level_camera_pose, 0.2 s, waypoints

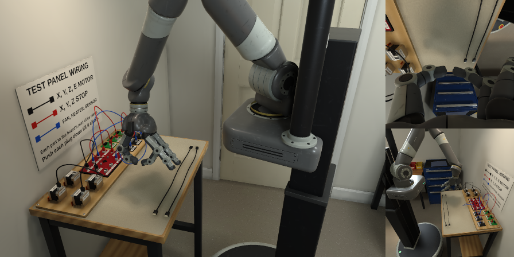R -184 568 859, -3 96 -29, 96 -6 -28, 11, tips 0 -19 158, 30 124 158, 0 16 160, -30 125 157. Base. Camera 694, 0 45 89, 100 1 0
R454642465497596471596494472011t500500500i500500500m500500500r500500500 B500500500

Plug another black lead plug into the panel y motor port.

R459649456496592462596493473011i500502499m500501500r500499501
